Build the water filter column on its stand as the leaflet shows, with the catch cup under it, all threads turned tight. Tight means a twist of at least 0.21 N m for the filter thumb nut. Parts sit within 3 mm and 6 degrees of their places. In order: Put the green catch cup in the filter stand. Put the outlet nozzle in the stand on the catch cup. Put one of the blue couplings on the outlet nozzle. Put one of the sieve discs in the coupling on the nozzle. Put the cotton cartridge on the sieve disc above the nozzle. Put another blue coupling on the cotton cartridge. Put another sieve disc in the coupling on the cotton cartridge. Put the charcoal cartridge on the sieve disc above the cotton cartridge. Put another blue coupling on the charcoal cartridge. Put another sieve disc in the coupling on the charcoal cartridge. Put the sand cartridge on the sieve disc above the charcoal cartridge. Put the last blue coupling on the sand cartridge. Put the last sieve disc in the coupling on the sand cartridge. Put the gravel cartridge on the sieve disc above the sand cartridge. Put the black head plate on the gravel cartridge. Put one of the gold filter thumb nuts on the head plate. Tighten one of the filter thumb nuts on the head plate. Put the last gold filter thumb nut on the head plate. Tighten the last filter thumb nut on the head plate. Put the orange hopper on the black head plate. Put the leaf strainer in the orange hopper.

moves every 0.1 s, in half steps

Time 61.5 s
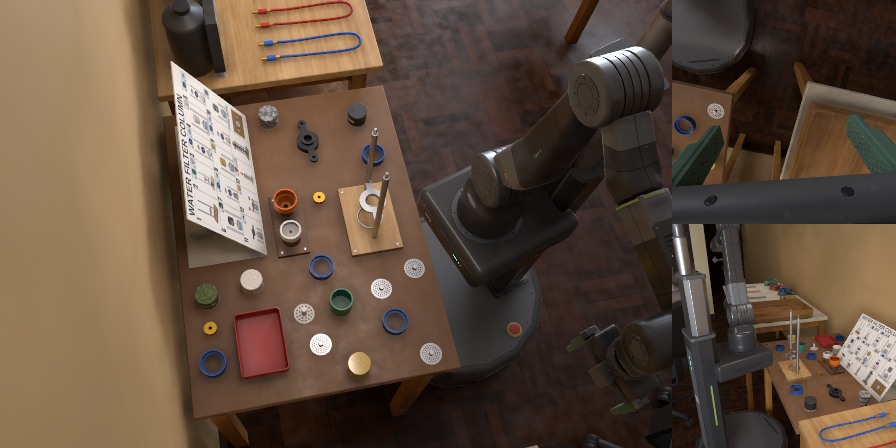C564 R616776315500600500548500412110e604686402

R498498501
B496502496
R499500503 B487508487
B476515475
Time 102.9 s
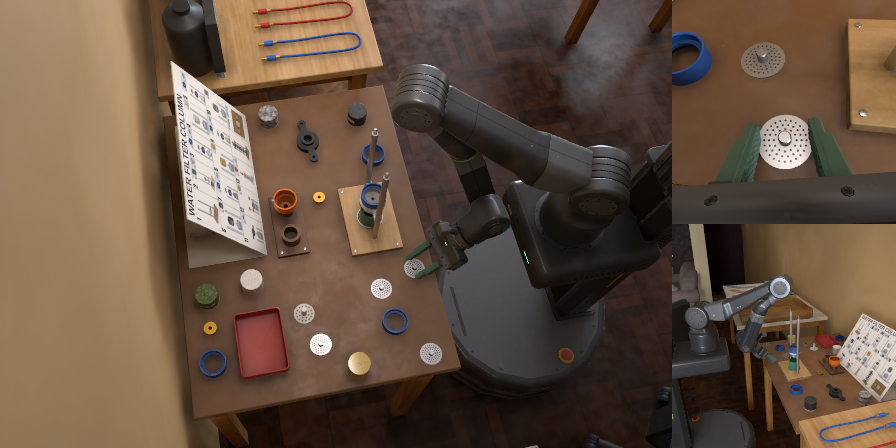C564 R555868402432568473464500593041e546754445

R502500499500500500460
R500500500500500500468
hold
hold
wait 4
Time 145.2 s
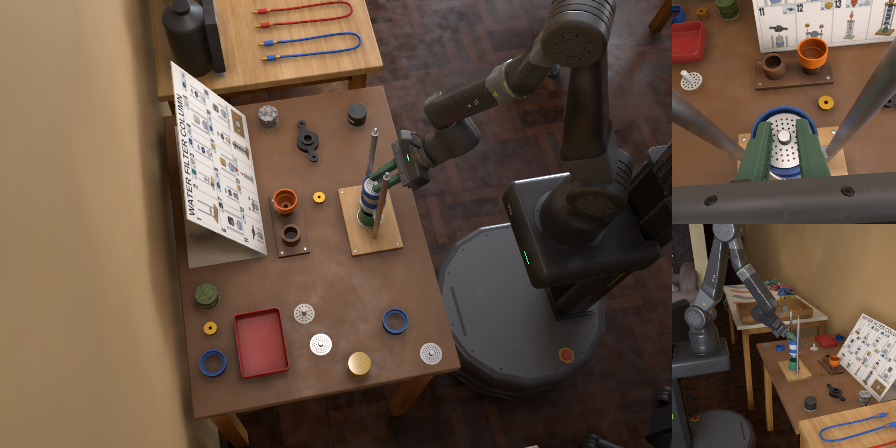C564 R528824436428568486481500598020e600695438

R516486501
R527476505
R535468508
R537472523500500500506
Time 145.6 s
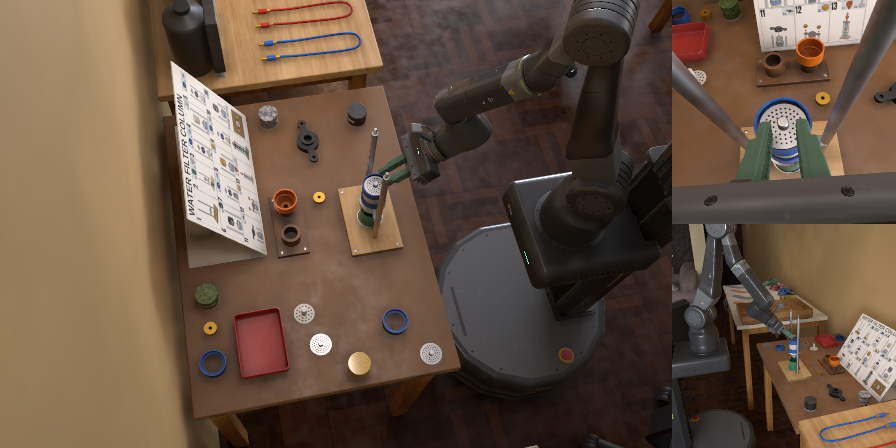C564 R534819438428568486481500598020e607691436

R533484544
R525500568500500500526
R518514587
R508528593502500499540
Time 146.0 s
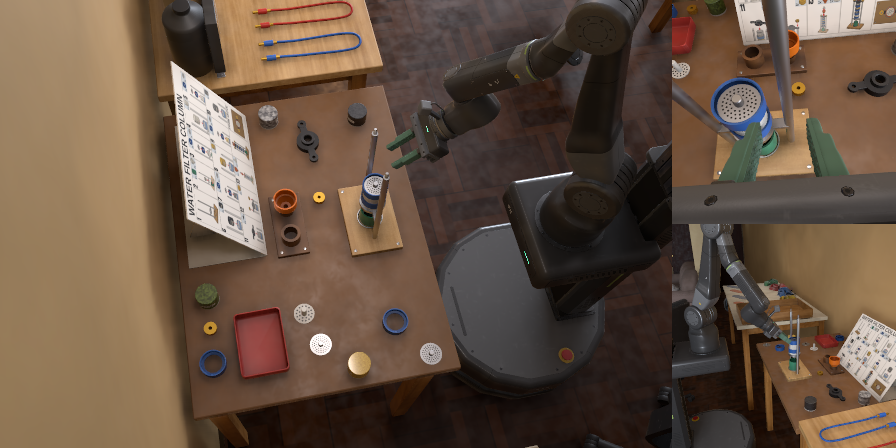C564 R539820454428568485481501598050e610691442

R494538593502500499528
R484548589500500500514
R478552587
R475552584
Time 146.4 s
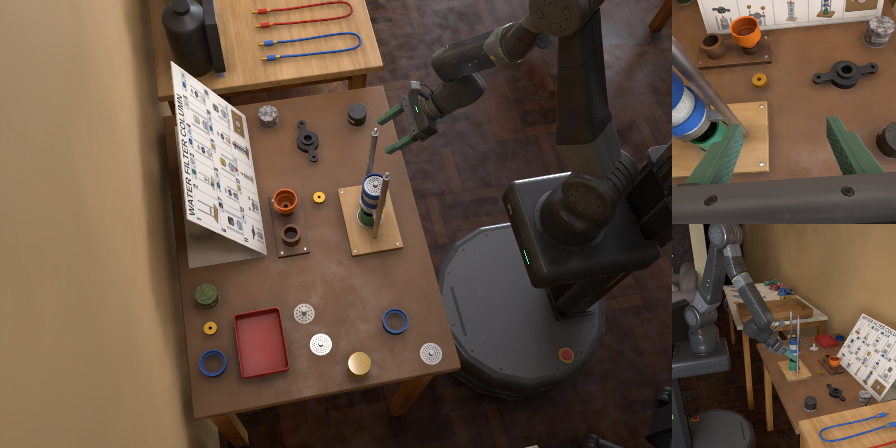C564 R535830474428568485480501598074e601700458

R474552582
R474552582
R475550584
R476548586
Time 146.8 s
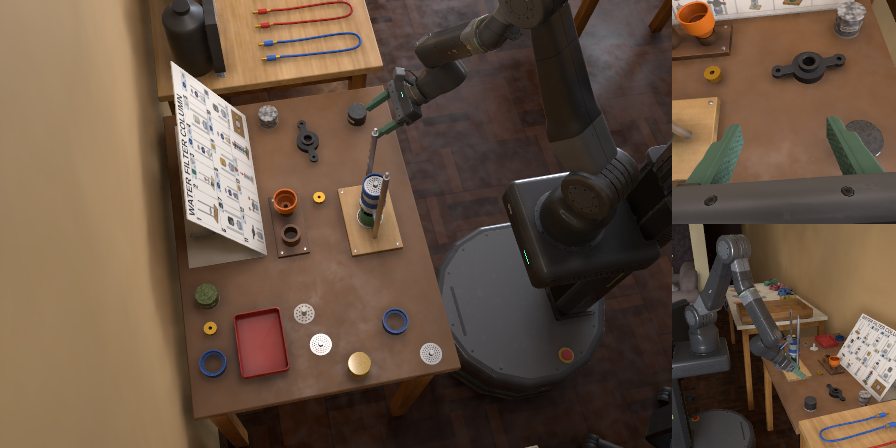C564 R529842492428568485480501598074e593712473

R478548587
R482544581
R485536573
R491526557
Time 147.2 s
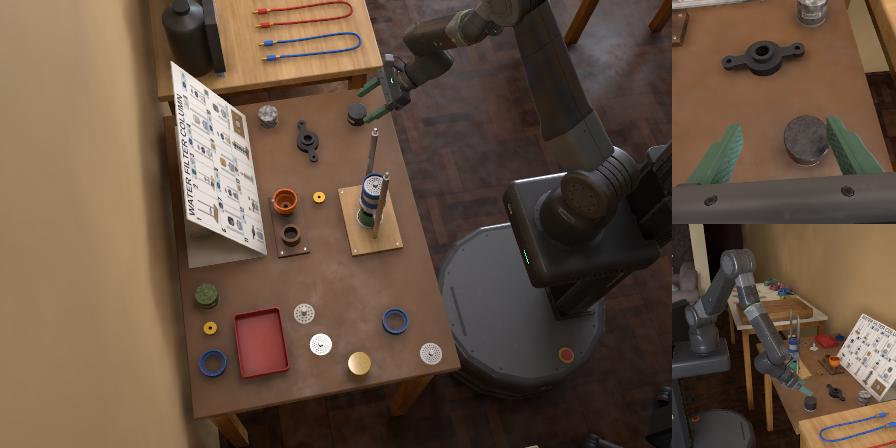C564 R525851509428568485480501598074e589724485

R493518538
R497510521
hold
hold
hold
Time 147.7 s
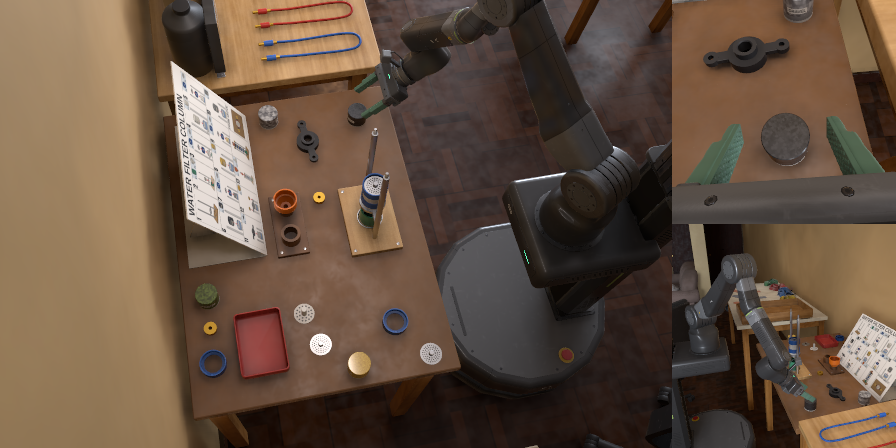C564 R524853513428568485480501598074e588728488

hold
hold
R501498497
hold
R501498497
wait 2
R499508498
R494520496502502499500
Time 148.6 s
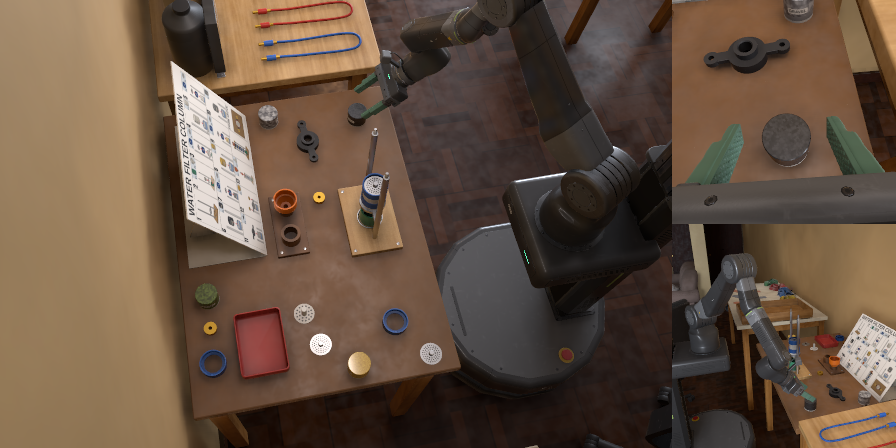C564 R524854513428568485480500598074e588728488

R489534496
R488540497
R492542497
R497536497
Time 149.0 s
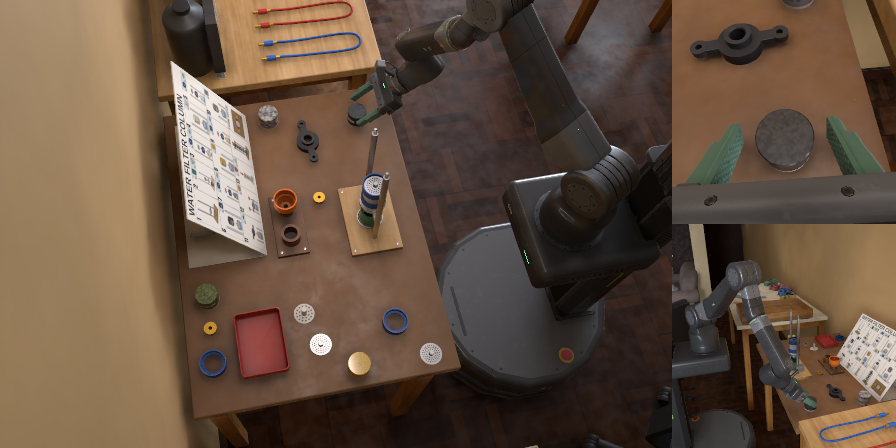C564 R521862513428569486481500598074e584735490

R499526498
R500516500
R502506499
hold
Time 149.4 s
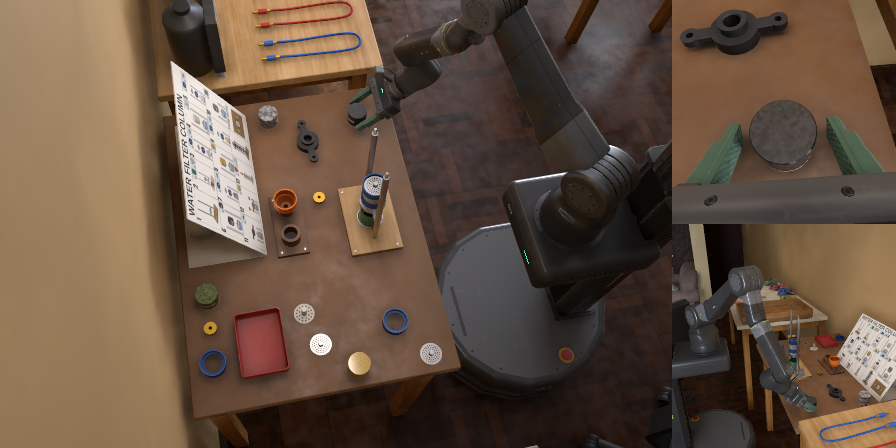C564 R521867513428568486481500598074e583738492

hold
R502498499500500500466
hold
hold
hold
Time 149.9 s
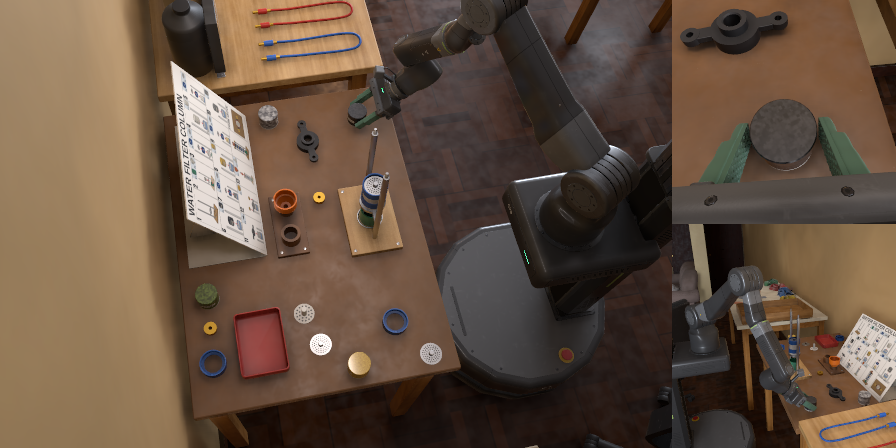C564 R521867513428569486481500598051e583738492

hold
hold
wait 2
R501484497
R502468495
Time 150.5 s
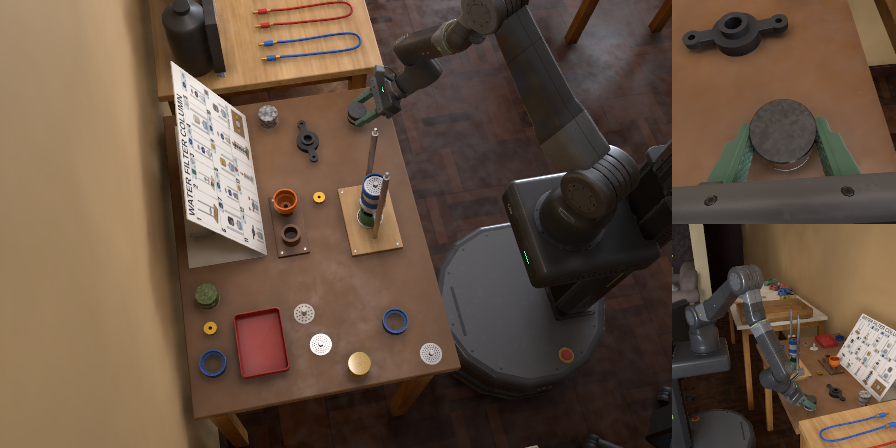C564 R521865512428569486481500598051e583737492

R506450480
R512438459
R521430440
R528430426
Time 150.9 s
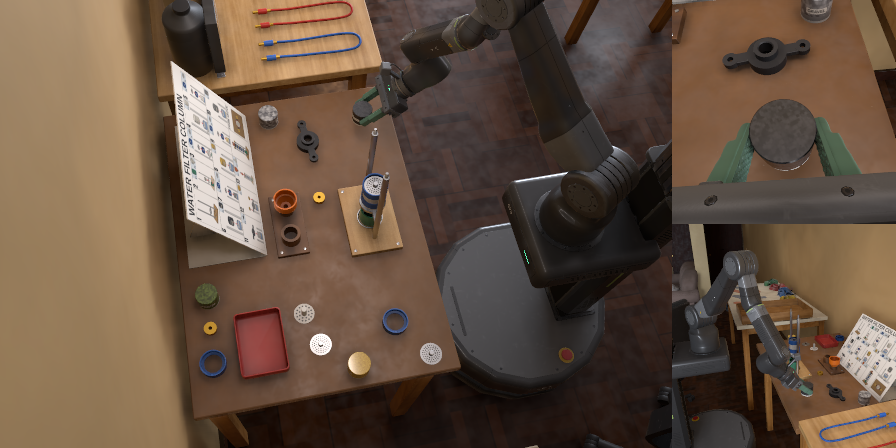C564 R524851503428569487482500598051e587725484

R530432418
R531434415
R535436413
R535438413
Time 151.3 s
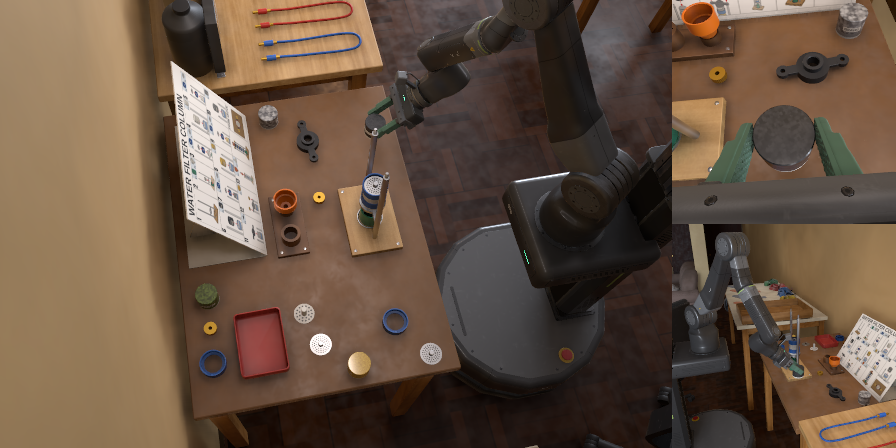C564 R531837484428569487482499598052e594710470

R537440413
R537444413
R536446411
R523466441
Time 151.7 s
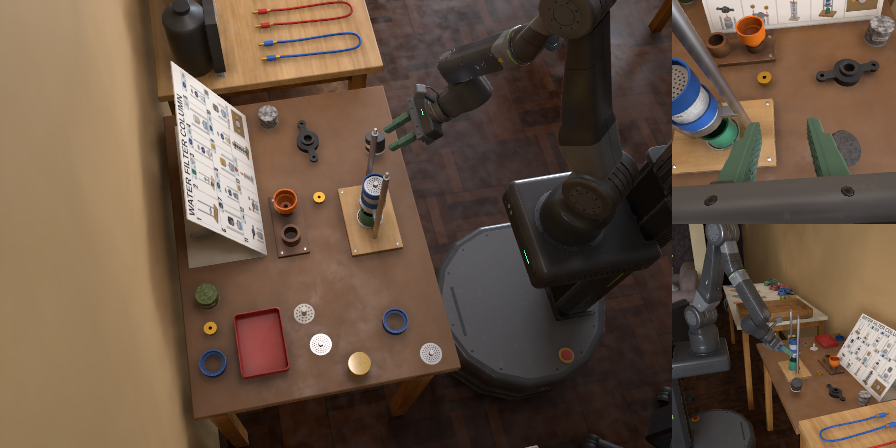C564 R539826466428569487482499598040e604697455

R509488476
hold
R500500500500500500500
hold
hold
